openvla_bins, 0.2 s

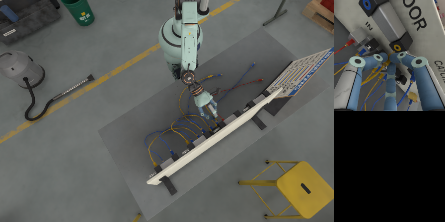R 247 25 1028, 57 77 28, -60 63 -50, 9, tips 0 -12 146, 9 4 144, -10 11 146. Base. Camera 2083, -8 -36 -93

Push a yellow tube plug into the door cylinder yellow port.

129 129 127 131 129 139 11 128 128 128 128 128 128 128 128 128 128 128 128
